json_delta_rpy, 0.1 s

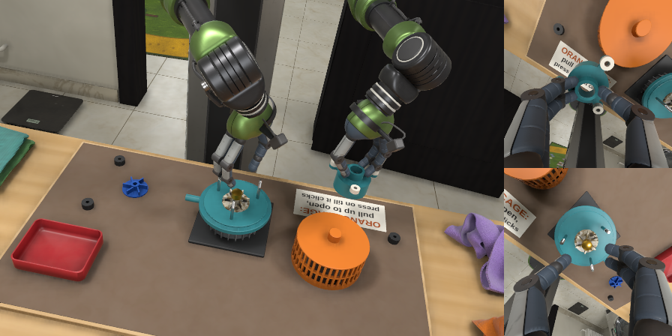R 489 -35 155, 5 -6 -100, 61 -79 7, 49, tips 0 -34 146, 12 33 146, -12 33 147. L 479 191 157, -1 4 -100, 26 -96 -5, 26, tips 0 22 145, 12 -22 146, -12 -22 146. Base. Camera 1149 -153 740, -74 16 -65, 10 99 12

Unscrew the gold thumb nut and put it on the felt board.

{"right": {"rotation": {"roll": 0.0, "pitch": 0.0, "yaw": -0.2}}, "left": {"position": {"x": -0.4, "y": 9.9, "z": -12.0}, "grip": 0.09}}
